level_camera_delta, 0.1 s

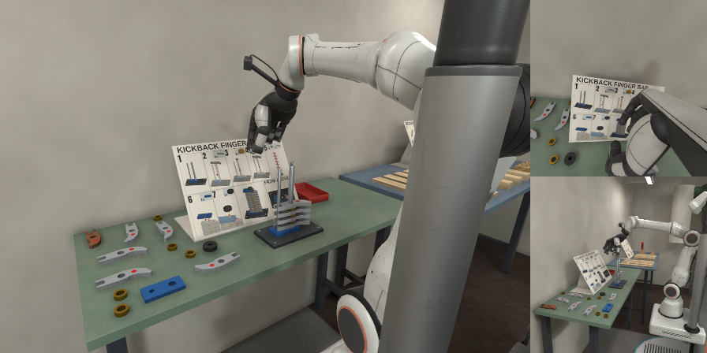R -36 182 793, -30 95 -10, -18 5 98, 23, tips 24 36 155, 24 97 156, 9 62 105, -14 57 93, -30 56 84. Base. Camera 451, 1 30 95, 100 -2 0

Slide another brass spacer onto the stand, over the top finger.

R468511478500515501501t500500500m500500500r500500499l501500500 B500500500
